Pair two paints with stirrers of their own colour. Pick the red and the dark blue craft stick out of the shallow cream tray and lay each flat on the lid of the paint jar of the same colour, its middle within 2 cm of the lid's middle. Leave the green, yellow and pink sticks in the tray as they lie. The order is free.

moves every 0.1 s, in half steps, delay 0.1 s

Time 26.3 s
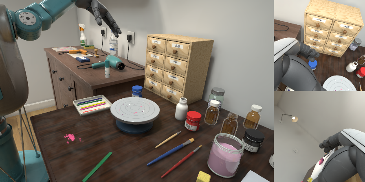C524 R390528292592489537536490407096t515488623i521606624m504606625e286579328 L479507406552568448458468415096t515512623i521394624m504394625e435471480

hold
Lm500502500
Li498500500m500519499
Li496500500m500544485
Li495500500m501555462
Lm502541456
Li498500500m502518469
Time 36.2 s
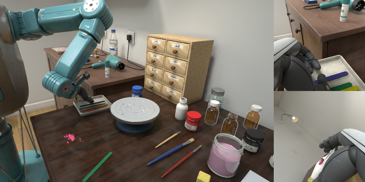C524 R390528292592489537536490407096t515488623i521606624m504606625e287580328 L456585416555577533553499415005t518468606i518439607m506456574e468497413

L500502500
hold
hold
L502502499
L502504496500502500500
L503508493500504500500
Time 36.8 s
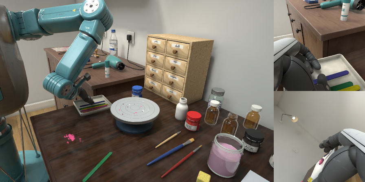C524 R390528292592489537536490407096t515488623i521606624m504606625e287580328 L456586416554577534553500415005t518468606i518439607m506456574e468498412

L503508493500504500500
L502510496
L502512499
L500512500
L500512500
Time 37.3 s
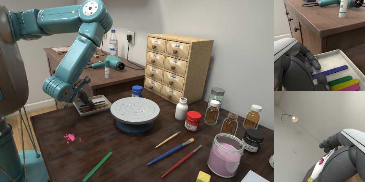C524 R390528292592489537536490407096t515488623i521606624m504606625e287580328 L457589415555577533551500414005t518468606i518439607m506456574e468500410

L500510500
L500500500
Lt499500501
hold
Lt499500501
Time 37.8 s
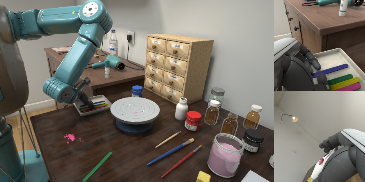C524 R390528292592489537536491407096t515488623i521606624m504606625e287580328 L456589415555577533551500414005t518467606i518439607m506456574e468500410

hold
hold
Lt499500500
Lt499496500i500504501
Lt500496500
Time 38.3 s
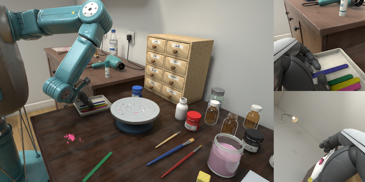C524 R390528292592489537536490407096t515488623i521606624m504606625e287580328 L456589415555577533551500414004t518467607i518439607m506456574e468500410

Lt500496500i501505500
Li501506500
hold
Lt500501498i500502498
Lt500498497i500503497m500500497
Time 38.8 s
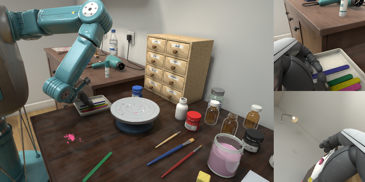C524 R390528292592489537536490407096t515488623i521606624m504606625e287580328 L456589415555577533551500414000t518464607i519444609m506457574e468500410

Li500502497
L500502500t500496499i500503499m500500497
Lt500497499i500502499m500500497
Lt500498499m500500497
hold
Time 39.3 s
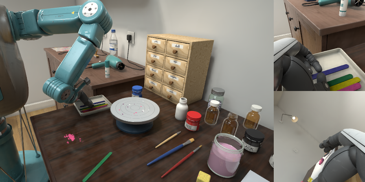C524 R390528292592489537536490407096t515488623i521606624m504606625e287580328 L456590415555577533551500414000t518465606i519445608m506456570e468500409

hold
Lt500497499m500500499
Lt500496499i500503499m500500498
Lm500499498
Lm500499498
L500504500i501504498m500499498
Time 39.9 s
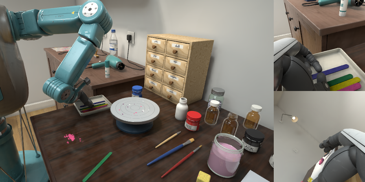C524 R390528292592489537536490407096t515488623i521606624m504606625e287580328 L456589415555577533551500414000t518465606i519445608m506456566e468500410

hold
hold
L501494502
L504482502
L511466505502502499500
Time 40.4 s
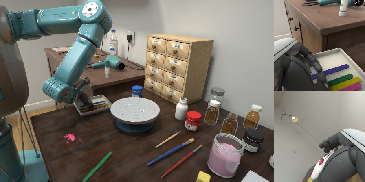C524 R390528292592489537536491407096t515488623i521606624m504606625e287580328 L457589415555577533551500414000t518465607i519445608m506455565e468499410

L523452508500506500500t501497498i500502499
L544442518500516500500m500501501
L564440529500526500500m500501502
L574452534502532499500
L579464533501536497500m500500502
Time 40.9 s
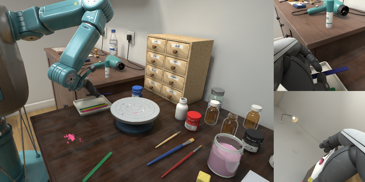C524 R390528292592489537536490407096t515488623i521606624m504606625e286580328 L467576419559577524539499408000t518465606i519445608m506456566e467488426

L582474534501536497500m500500501
L580480535502536499500t500496498i501503498m500499500
L580488535502536499500i501504498m500500498
L577492534501538497500
L576496533501538497500m500500498
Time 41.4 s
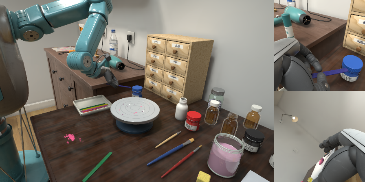C524 R390528292592489537536490407096t515488623i521606624m504606625e286580328 L486570426563577507511499401000t518465606i519444608m506456567e464484444

L573500532502536499500
L563506527502530499500
L549508522502524499500
L535510515502516499500
L521512510501508497500
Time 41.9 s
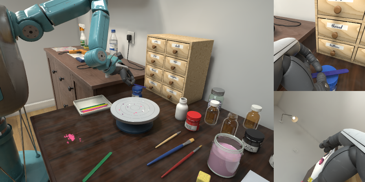C524 R390528292592489537536490407096t515488623i521606624m504606625e286580328 L503571433563577488482500402000t518465606i519445608m507456565e459479454

Li500503498
L504504502t500498499i500502499m500500501
Lm500500502
hold
Lm500500502
